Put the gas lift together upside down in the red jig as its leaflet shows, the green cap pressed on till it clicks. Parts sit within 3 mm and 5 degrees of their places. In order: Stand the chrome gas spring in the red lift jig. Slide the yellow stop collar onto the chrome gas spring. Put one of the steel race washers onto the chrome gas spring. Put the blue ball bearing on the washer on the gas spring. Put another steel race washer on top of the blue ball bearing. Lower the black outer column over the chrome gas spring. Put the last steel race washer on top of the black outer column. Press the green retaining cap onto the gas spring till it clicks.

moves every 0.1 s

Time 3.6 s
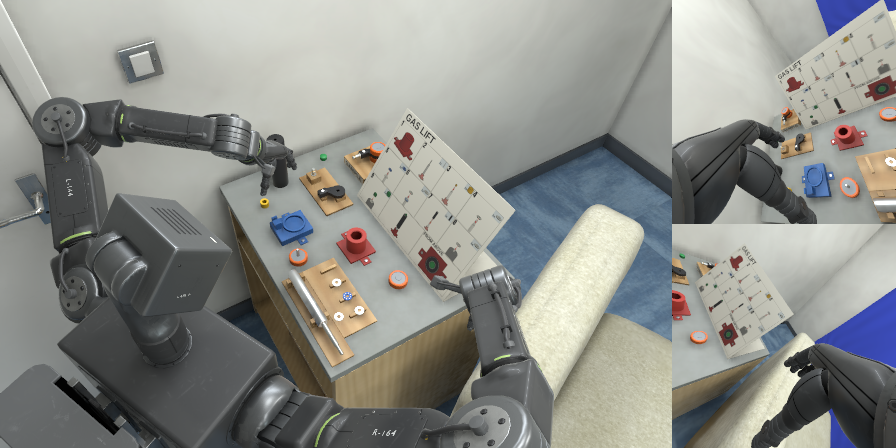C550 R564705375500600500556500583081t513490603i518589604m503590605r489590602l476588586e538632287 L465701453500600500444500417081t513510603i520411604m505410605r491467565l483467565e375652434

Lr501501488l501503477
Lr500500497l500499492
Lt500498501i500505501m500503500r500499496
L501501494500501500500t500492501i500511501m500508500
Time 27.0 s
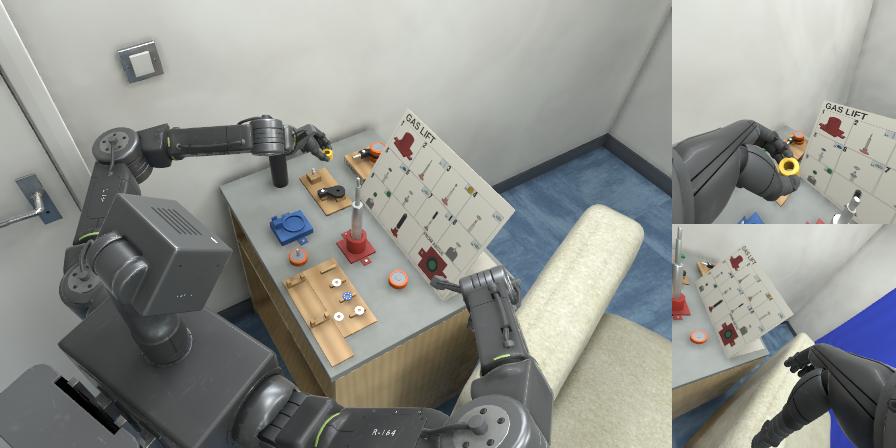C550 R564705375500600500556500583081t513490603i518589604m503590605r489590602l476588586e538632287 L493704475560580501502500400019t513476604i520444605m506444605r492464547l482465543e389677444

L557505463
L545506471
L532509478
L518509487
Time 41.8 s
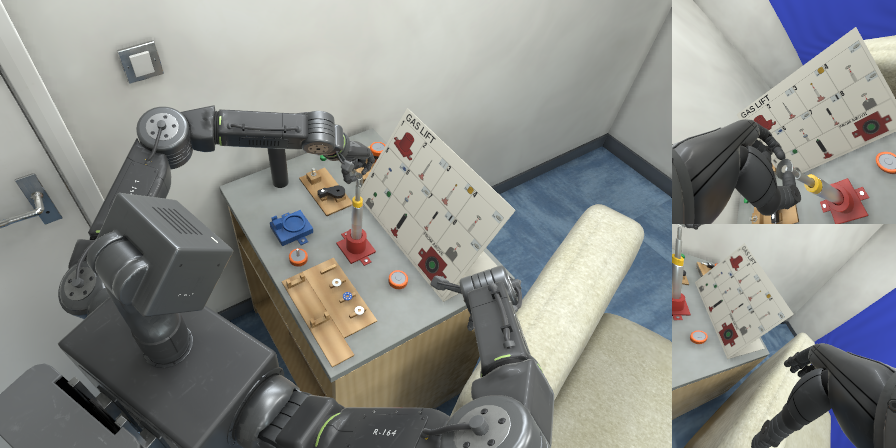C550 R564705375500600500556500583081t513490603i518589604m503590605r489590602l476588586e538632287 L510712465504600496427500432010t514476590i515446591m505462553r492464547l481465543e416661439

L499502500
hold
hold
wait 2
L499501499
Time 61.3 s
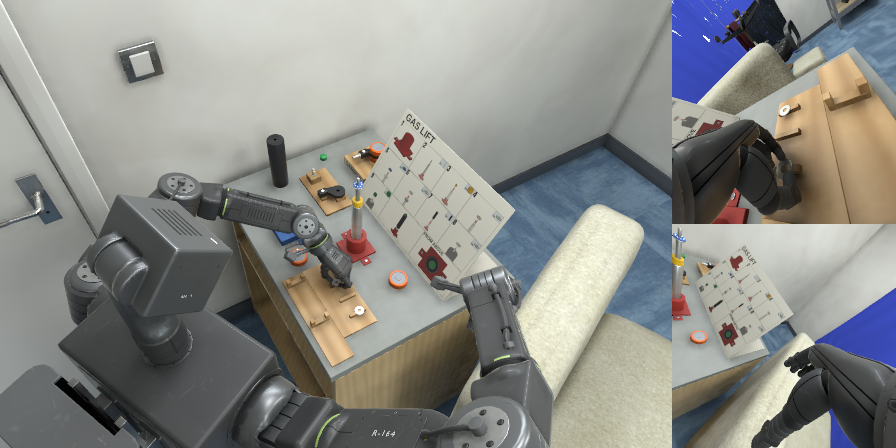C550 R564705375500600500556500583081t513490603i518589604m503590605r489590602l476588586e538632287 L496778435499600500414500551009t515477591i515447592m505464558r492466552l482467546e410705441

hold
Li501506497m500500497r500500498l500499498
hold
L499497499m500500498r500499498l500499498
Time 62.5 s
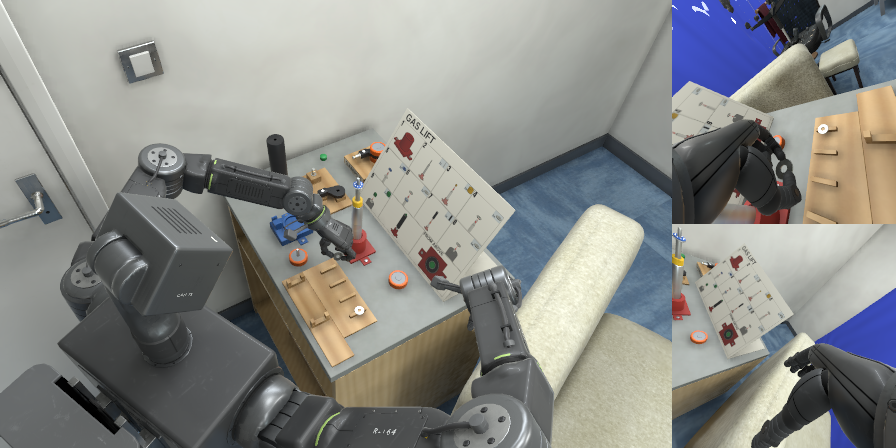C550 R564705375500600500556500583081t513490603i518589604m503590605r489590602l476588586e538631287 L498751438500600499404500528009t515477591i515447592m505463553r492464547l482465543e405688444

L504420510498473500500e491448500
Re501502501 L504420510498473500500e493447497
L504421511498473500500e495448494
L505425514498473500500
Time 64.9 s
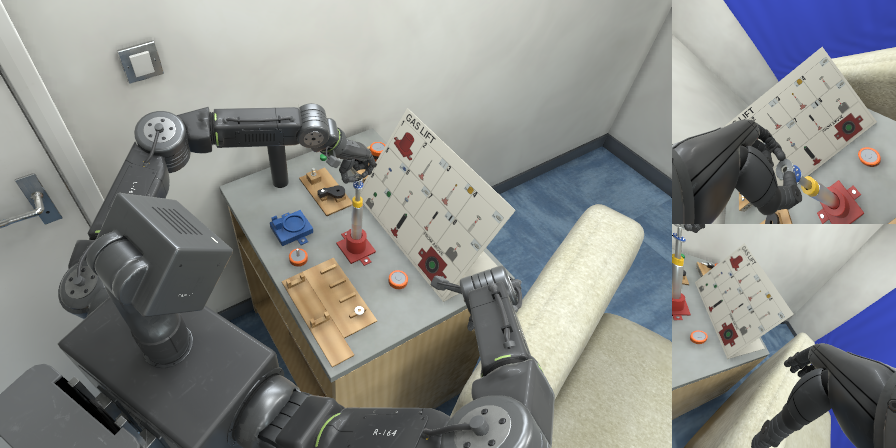C550 R564705375500600500556500583081t513490603i518589604m503590605r489590602l476588586e538632287 L510714465506599490412501452010t515477591i515447592m505463556r492465550l482466545e413665441

L500504501
L500504502499500499500
L500504501
L499504501
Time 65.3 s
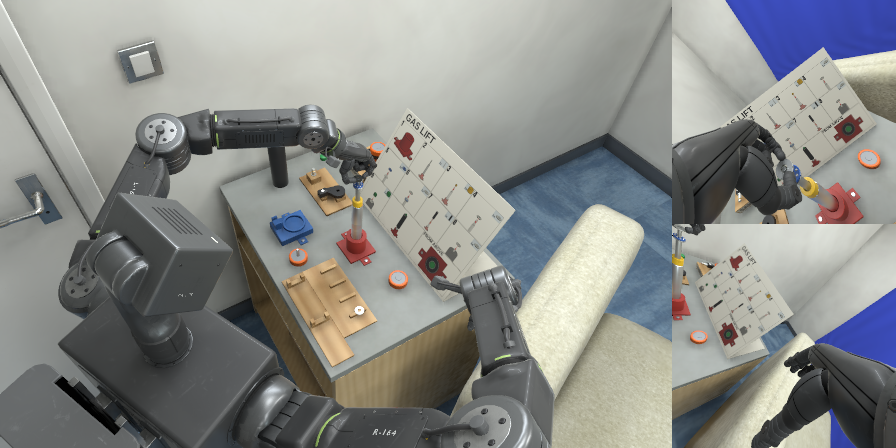C550 R564705375500600500556500583081t513490603i518589604m503590605r489590602l476588586e538632287 L510715465507599489412501452010t515477591i515447592m505463556r492465550l482466545e413666441

L499506499
L498508499
L498510498
L498510499
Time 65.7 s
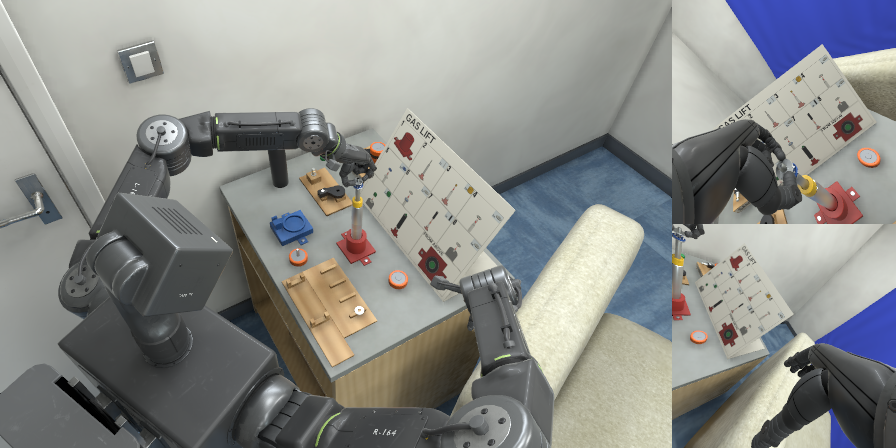C550 R564705375500600500556500583081t513490603i518589604m503590605r489590602l476588586e538632287 L510718465507599489412501452010t515477591i515447592m505463556r492465550l482466545e413667441

hold
hold
L499501499
hold
hold
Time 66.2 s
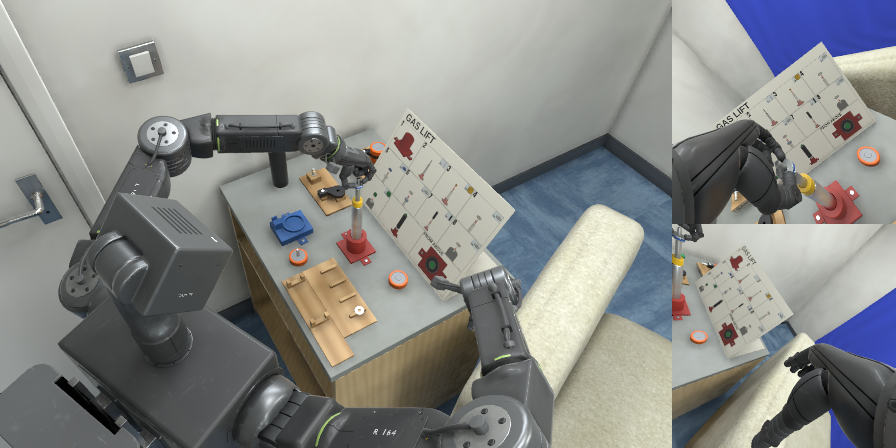C550 R564705375500600500556500583081t513490603i518589604m503590605r489590602l476588586e538632287 L510719465507599489412501452010t515477591i515447592m505463556r492465550l482466545e413668442

hold
Li500502499m500500501r500500501l500500501
Lt500499500i500501500r500500501l500500501
Lt500501500i500499500m500500499r500500499l500500499
Lt500502500m500500499r500500499l500500499
Lt500503500i500498500
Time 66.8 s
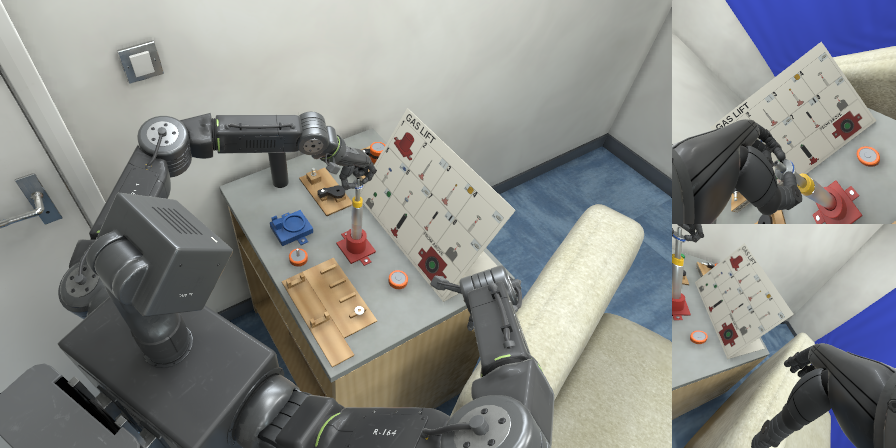C550 R564705375500600500556500583081t513490603i518589604m503590605r489590602l476588586e538632287 L510719465507599489412501452011t515478591i515446592m505463556r492465550l482466545e413668442

Lt500503500i500497500
Lt499504500i499495500m500500501l500500501
Lt499501500i499495500m500501503r500501502l500500503
Lm500500504r500502503
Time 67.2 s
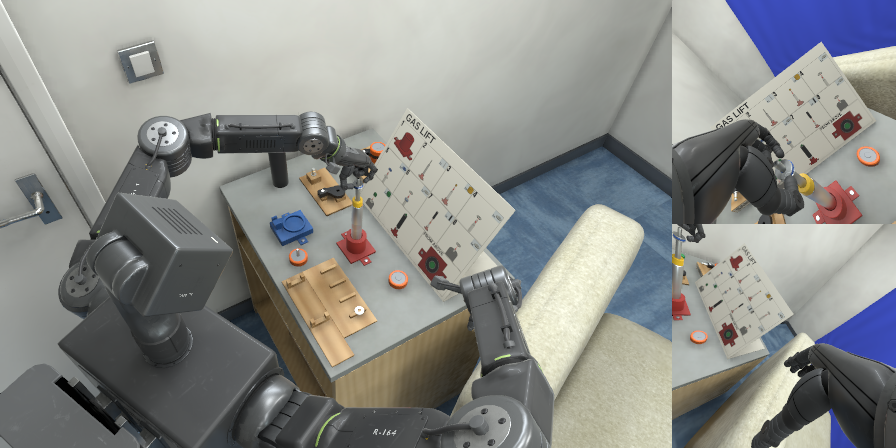C550 R564705375500600500556500583081t513490603i518589604m503590605r489590602l476588586e538632287 L510719465507599489412501452017t514482591i514442592m505463557r492465550l482467546e413668442

Lm500500505r500502503l501501503
L499498499r500501502l501501502
L499490499r500500502l500500501
L499482499m500500501l500500501
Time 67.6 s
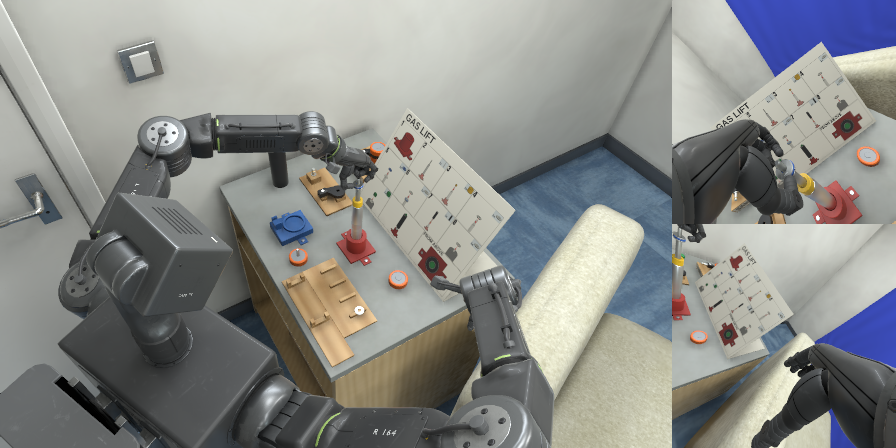C550 R564705375500600500556500583081t513490603i518589604m503590605r489590602l476588586e538632287 L510719465507599489412501452017t514481591i514440592m505463561r492467553l482467549e413668442

L499477500
L498478500r500499501e502489497
L498485499e502492498
hold
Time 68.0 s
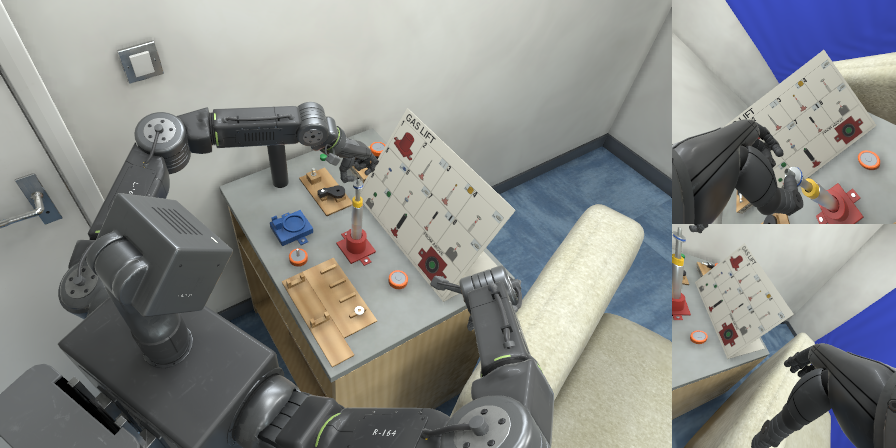C550 R564705375500600500556500583081t513490603i518589604m503590605r489590602l476588586e538632287 L510713465507599489412501452017t514481591i514440592m505463562r492467555l482467550e413665441

hold
hold
hold
Lt500501501i500499501m500500501
Lt500505507i500493508m499500510
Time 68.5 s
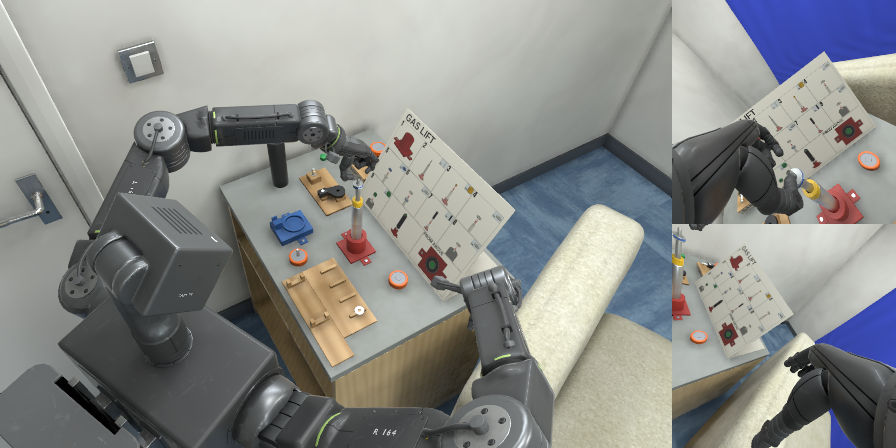C550 R564705375500600500556500583081t513490603i518589604m503590605r489590602l476588586e538632287 L510712465507599489412501452018t514481591i514439593m505463563r492466555l482467550e413665441

Lt500515513i501482513m499492527
Lt500524511i504476510m499469539
Lt499523505i506481503m501450531
Li503492500m501462515
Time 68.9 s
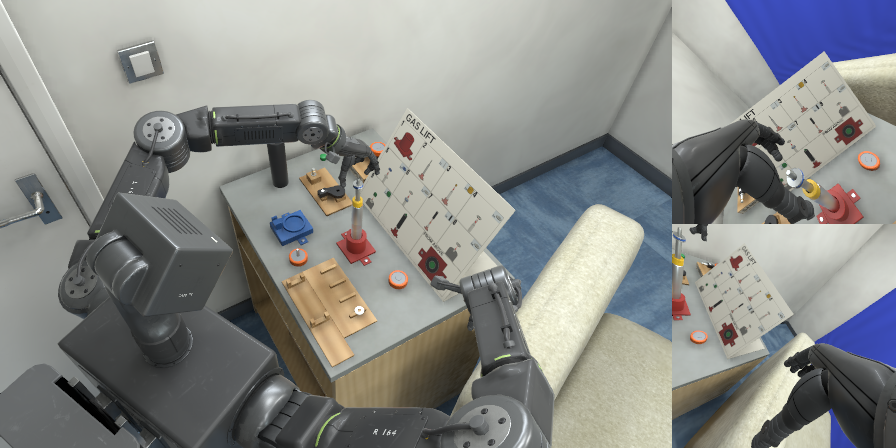C550 R564705375500600500556500583081t513490603i518589604m503590605r489590602l476588586e538632287 L510712465507599489412501452073t514506604i518414605m505427605r492466555l482467550e413665441

Li503496500m501476502
Lt499503500m500490500
hold
Lm500497500
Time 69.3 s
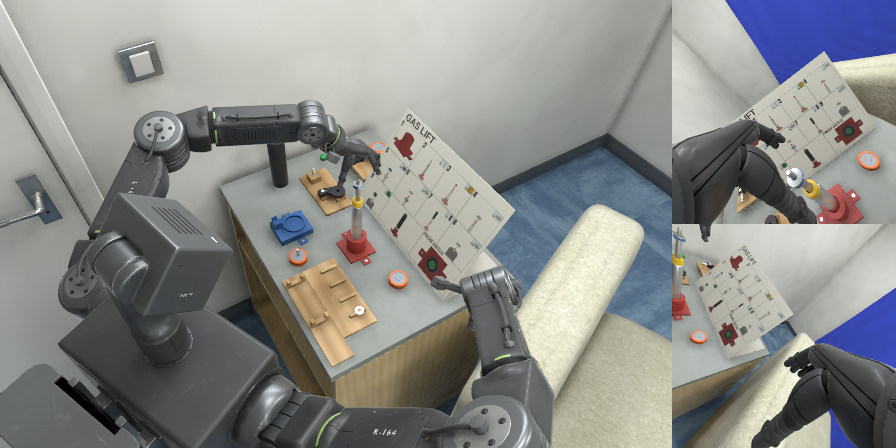C550 R564705375500600500556500583081t513490603i518589604m503590605r489590602l476588586e538632287 L510712465507599489412501452081t512511603i520413605m505411606r492466555l482467550e413665441

L499499500t500498501i500501501m500501500
L496499503499499500500t500493501i500505500m500507499
L493499506499497499500t500494501m500510500
L484500515498493497500t500494501i500505500m500505500
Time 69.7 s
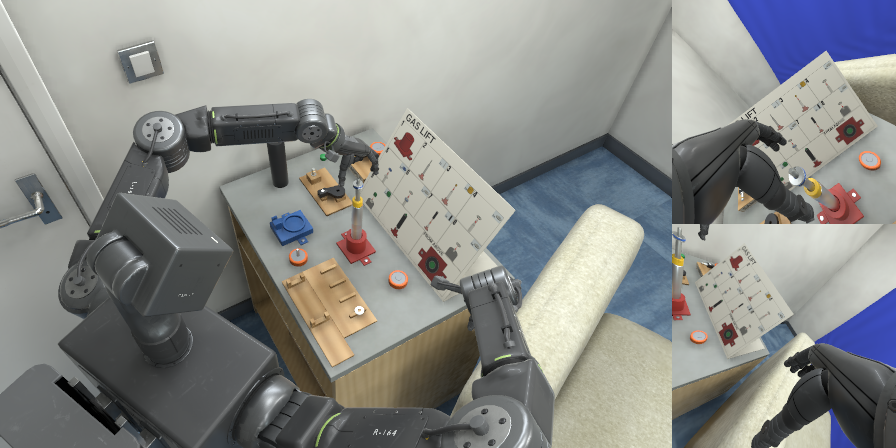C550 R564705375500600500556500583081t513490603i518589604m503590605r489590602l476588586e538632287 L509712466508599488413501451073t512504604i520418605m505419605r492466555l482467550e413665441

L476501524497488494500t500498500i500501500
L466501534495484491500t500493501i500503501m500502500r500500499
L459502541494480489500t500498500i500502500r500500501e463507506
L455502546494478489500t500498500i500502500r500500501e461507504
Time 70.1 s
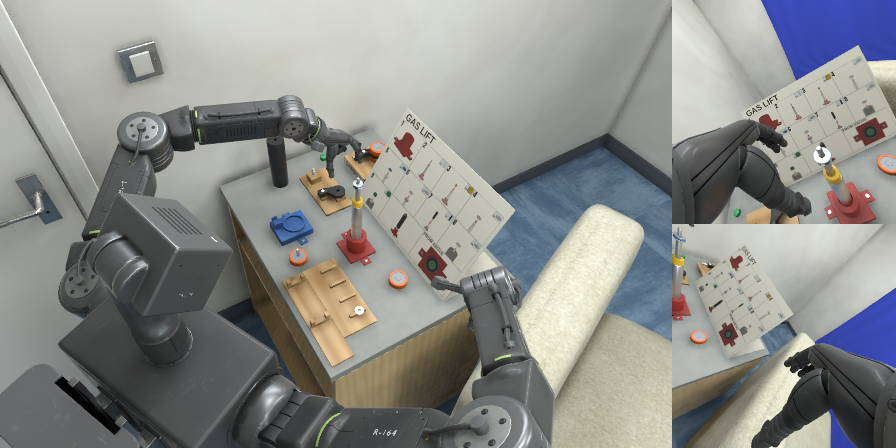C550 R564705375500600500556500583081t513490603i518589604m503590605r489590602l476588586e538632287 L500712476519597486423506437066t513500605i520421606m505421605r492466555l482467550e404667443

L453502549494477488500t500502500i500499500e461507502
L452502549493476488500t500499500i501500500m500501500
L452502549493476488500t500494500i500503500m500504500r500500498l500500499
L452502549493476488500t500491500i500505500m500505500l501500498
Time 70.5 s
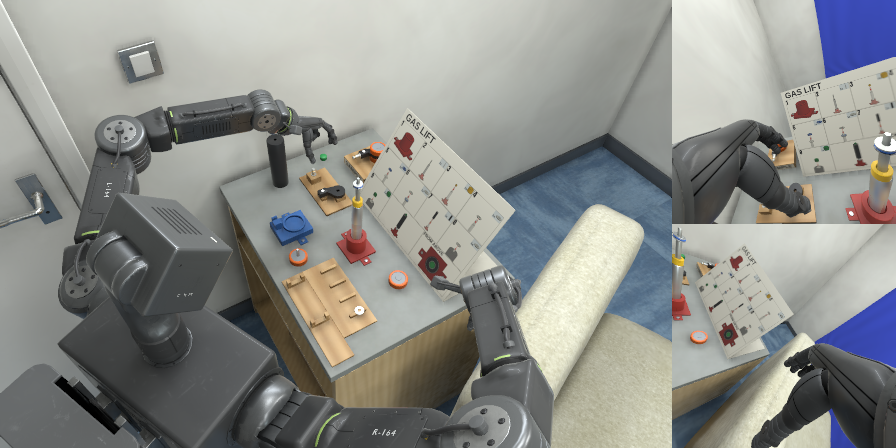C550 R564705375500600500556500583081t513490603i518589604m503590605r489590602l476588586e538632287 L486713491534593485442509419061t513497605i520423606m505423605r492466555l482467549e392669443

L452503549493476488500t500502500i500499500m500499500r499500500l500500501
L452505549494476488500i500498500r500500501e476510498
L453508548494476488500l500500501e480511498
L454513546494476488500e485510499
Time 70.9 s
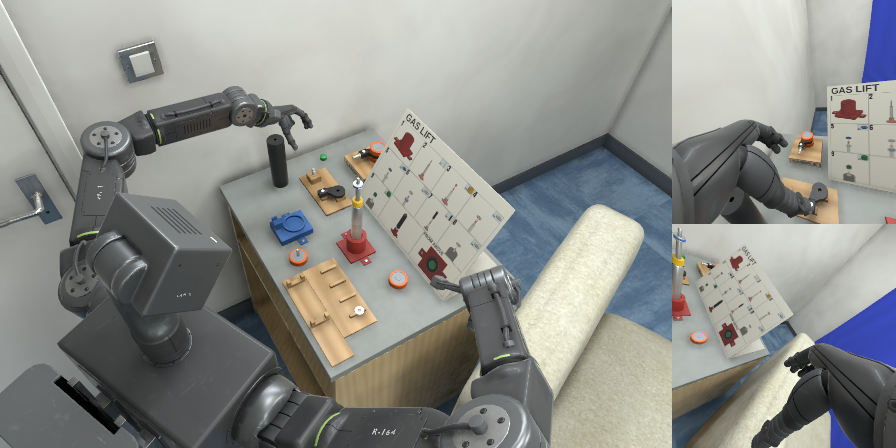C550 R564705375500600500556500583081t513490603i518589604m503590605r489590602l476588586e538632287 L473714507549586490465509407066t512500605i520422606m505421605r492466555l482467550e384672443

L456519544493476488500
L457526543493476488500
L458530542494476488500
L461533539494478489500
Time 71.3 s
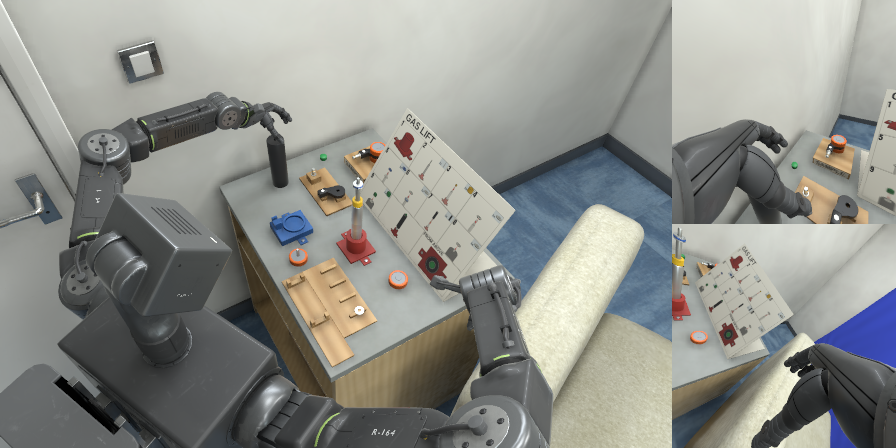C550 R564705375500600500556500583081t513490603i518589604m503590605r489590602l476588586e538632287 L460722520562579497490504401066t512500605i520421606m505421605r492466555l482467550e381677442

L466533534495480491500
L474530525496485493500
L483526516498490495500
L490518508499494497500
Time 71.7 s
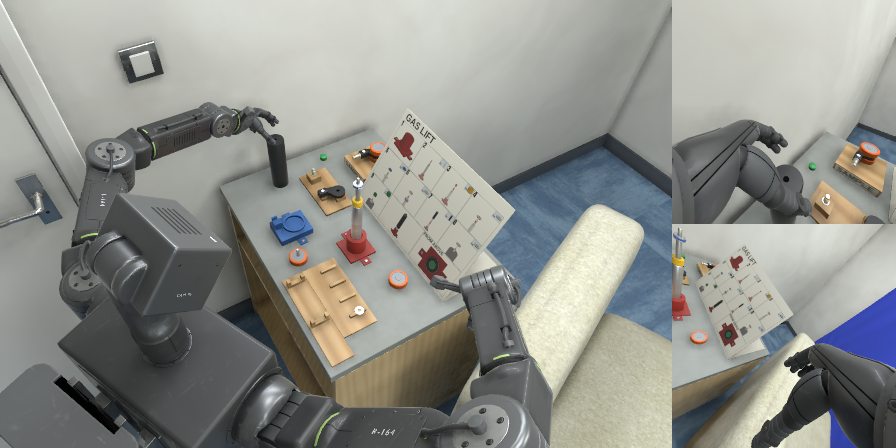C550 R564705375500600500556500583081t513490603i518589604m503590605r489590602l476588586e538632287 L452731528568574504505500400066t512500605i520421606m505421605r492466555l482467550e381683443

L495511503
L498505501
hold
hold
